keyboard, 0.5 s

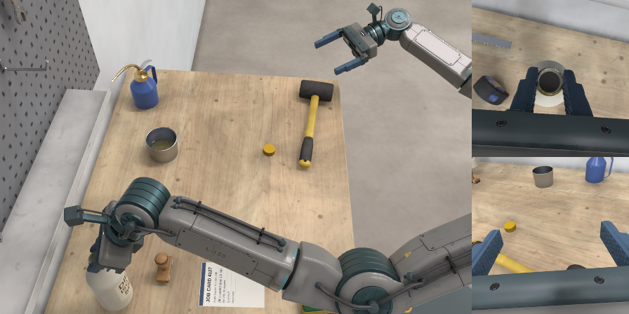R 266 800 977, -90 28 -33, -35 0 94, 110. L -252 757 349, -55 84 -3, -6 0 100, 27. Camera 1878, 1 79 61, 100 -1 0

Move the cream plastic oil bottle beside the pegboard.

L> a1 f20 s1 x27
